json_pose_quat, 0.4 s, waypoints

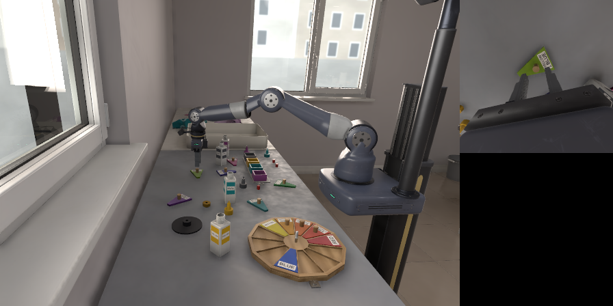R 685 -248 59, 1 0 -100, -12 -99 0, 37. Base. Camera 678 1009 531, -11 -94 -32, -99 10 3
{"arm": {"position": [0.685, -0.248, 0.059], "rotation": [0.000, 0.998, -0.059, 0.003], "gripper": 0.037}, "base": [0.000, 0.000, 0.000]}

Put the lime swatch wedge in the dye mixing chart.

{"arm": {"position": [0.686, -0.247, 0.020]}}
